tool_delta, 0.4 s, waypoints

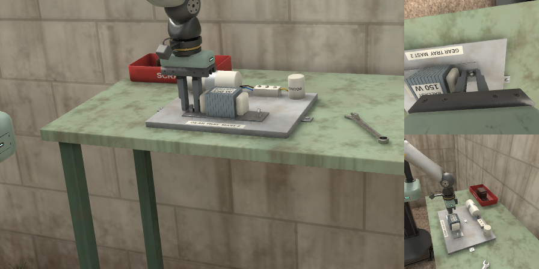R -60 476 1388, 0 100 0, -91 0 42, 20. Camera 1388, -3 37 93, 100 8 0

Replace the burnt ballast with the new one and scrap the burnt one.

R500500500500500394500
